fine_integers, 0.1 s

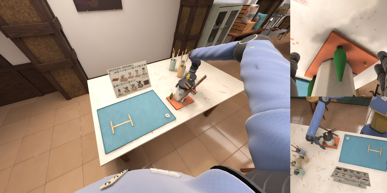R 866 -465 79, -31 21 -93, -59 -81 2, 152, tips 0 -93 176, 15 91 178, -15 91 178. Base. Head -3 47. Camera 139 -11 776, 68 -3 -74, -5 -100 0
86559,-46474,7930,-28348,9311,5621,15230,0,-9314,17626,1517,9081,17798,-1517,9071,17796,0,0,0,-476,8213

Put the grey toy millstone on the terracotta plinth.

87386,-46710,12030,-28208,9587,5270,15230,0,-8814,17630,1517,8624,17803,-1517,8612,17801,2,1,-2,-449,8211
